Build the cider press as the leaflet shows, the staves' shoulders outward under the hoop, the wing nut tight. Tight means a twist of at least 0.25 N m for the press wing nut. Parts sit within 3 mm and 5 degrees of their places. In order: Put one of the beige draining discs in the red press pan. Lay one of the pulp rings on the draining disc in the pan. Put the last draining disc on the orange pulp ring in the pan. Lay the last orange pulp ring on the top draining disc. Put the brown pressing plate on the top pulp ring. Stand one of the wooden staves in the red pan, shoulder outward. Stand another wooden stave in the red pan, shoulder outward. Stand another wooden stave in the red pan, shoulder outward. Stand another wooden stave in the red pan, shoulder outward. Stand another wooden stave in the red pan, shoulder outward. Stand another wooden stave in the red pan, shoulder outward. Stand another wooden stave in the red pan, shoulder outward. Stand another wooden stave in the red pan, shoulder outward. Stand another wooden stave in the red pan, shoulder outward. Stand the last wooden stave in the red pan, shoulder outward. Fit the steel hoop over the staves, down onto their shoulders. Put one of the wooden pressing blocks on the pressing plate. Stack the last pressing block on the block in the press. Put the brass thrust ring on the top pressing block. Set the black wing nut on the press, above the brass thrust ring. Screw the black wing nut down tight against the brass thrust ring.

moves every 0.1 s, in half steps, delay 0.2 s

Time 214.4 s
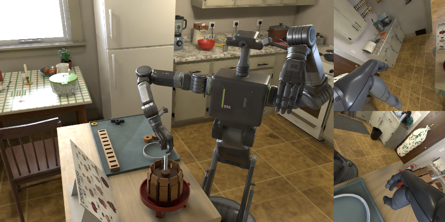C528 R505726572498600496579500439022t515528624i524565625m506565625r490540566l479539560e474656660 L597603467500600500541500591096t515512623i521394624m504394625r487393622l472396602e651615512

R522542573506462498500
R518536559504470499500
R511520534502482499500
hold
hold
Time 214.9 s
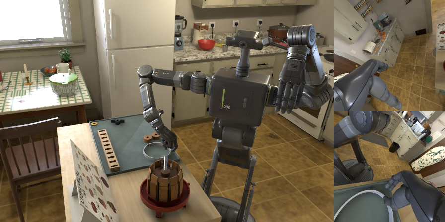C528 R511737590500600499594500466022t515528624i524565625m506565625r490540566l479539560e476656664 L597603467500600500541500591096t515512623i521394624m504394625r487393622l472396602e651615512

R502498499
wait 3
R503500497
hold
hold
R502498499
